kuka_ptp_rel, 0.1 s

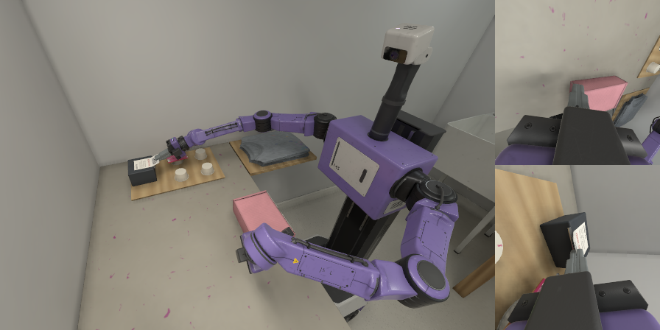R joints 80 50 89 44 -60 -14 -113, 796 -509 917, 93 0 -36, 36 0 93, 0. L joints 85 35 107 71 -41 -106 66, 603 132 955, -4 -46 -89, -6 -89 46, 0. Torso joints 672. Base. Camera 764 460 1562, -33 -72 -61, -92 39 3

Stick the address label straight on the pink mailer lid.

R: PTP_REL {A1 0.21, A2 0.02, A3 -0.19, A4 0.05, A5 -0.09, A6 -0.07, A7 0.25}
R: GRIP(0.0)
